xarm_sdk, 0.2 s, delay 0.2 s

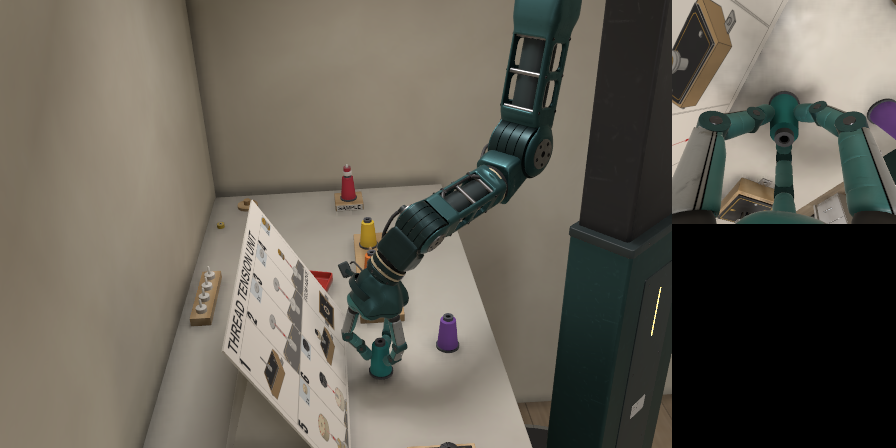R 109 374 51, 0 0 -100, -59 -81 0, 25, tips 0 -20 152, 18 10 152, -19 11 151. Base. Camera -592 1023 822, 68 -55 -48, -66 -75 -6
arm.set_servo_cartesian([109.0, 373.7, 51.5, -180.0, 0.1, -35.9])
arm.set_gripper_position(146)
arm.move_thumb(0.0, -20.2, 151.5)
arm.move_index(18.1, 10.4, 151.6)
arm.move_middle(-19.0, 10.9, 151.4)
base.move(0.0, 0.0, 0.0)

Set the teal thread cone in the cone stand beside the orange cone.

arm.set_servo_cartesian([151.8, 336.5, 83.8, -180.0, 0.1, -41.0])
arm.set_gripper_position(62)
arm.move_thumb(0.0, -11.4, 147.6)
arm.move_index(6.3, 4.1, 145.7)
arm.move_middle(-8.0, 3.9, 146.4)
